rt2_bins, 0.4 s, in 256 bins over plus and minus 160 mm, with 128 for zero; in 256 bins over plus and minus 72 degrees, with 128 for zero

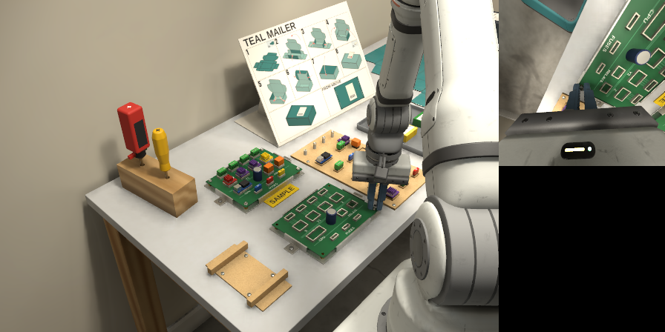R 352 -315 28, 0 0 -100, 82 57 0, 8. Base. Camera -37 409 715, 59 -55 -59, -70 -71 -4

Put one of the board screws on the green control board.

0 128 128 125 128 128 128 255 128 128 128
